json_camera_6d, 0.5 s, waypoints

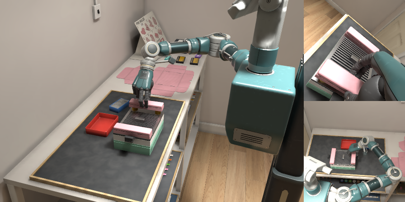R -24 6 1253, -1 88 48, -28 46 -84, 31, tips 15 25 124, 24 71 125, 7 71 125, -10 40 59, -21 40 53. Base. Camera 743, 2 -88 -48
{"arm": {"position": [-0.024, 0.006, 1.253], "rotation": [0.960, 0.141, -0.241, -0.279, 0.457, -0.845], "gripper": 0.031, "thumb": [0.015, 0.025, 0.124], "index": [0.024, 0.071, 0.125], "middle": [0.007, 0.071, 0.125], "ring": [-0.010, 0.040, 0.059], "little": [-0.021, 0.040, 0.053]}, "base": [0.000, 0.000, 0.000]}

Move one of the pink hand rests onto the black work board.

{"arm": {"position": [-0.024, 0.000, 1.243], "rotation": [0.950, 0.154, -0.271, -0.312, 0.451, -0.836], "gripper": 0.017, "thumb": [0.017, 0.046, 0.118], "index": [0.023, 0.060, 0.122], "middle": [0.006, 0.060, 0.121], "ring": [-0.010, 0.041, 0.057], "little": [-0.021, 0.041, 0.051]}, "base": [0.000, -0.001, 0.000]}
